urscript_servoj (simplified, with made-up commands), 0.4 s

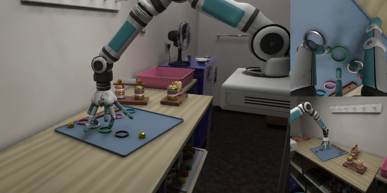R joints -11 53 86 1 42 35, 648 117 40, -1 1 -100, 91 -42 -1, 62, tips 0 -39 141, 106 -34 135, 24 32 141, -22 32 140, -111 -36 131. Torso joints 741. Base. Camera 36 965 443, 43 -86 -27, -89 -45 0
servoj([-0.1908, 0.9186, 1.5040, 0.0135, 0.7264, 0.6176])
rq_move(154)
set_thumb([0.000, -0.039, 0.141])
set_index([0.106, -0.034, 0.135])
set_middle([0.024, 0.032, 0.141])
set_ring([-0.022, 0.032, 0.140])
set_little([-0.111, -0.036, 0.131])
set_torso([0.741])
set_base([0.000, 0.000, 0.0000])

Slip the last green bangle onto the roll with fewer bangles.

servoj([-0.1872, 0.9178, 1.5064, 0.0134, 0.7248, 0.6142])
set_index([0.109, -0.035, 0.132])
set_ring([-0.022, 0.031, 0.141])
set_little([-0.114, -0.037, 0.128])
set_base([0.000, 0.000, 0.0001])
